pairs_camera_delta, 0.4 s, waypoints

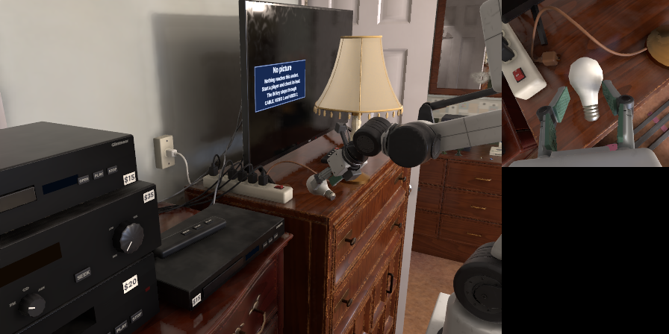R 209 45 1193, -33 47 82, 88 -16 44, 53. Base. Camera 1693, -2 -95 -30

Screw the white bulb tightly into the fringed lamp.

position x=+12 y=+11 z=-12 rotation rx=+10.5 ry=-2.8 rz=+5.2 grip=-7
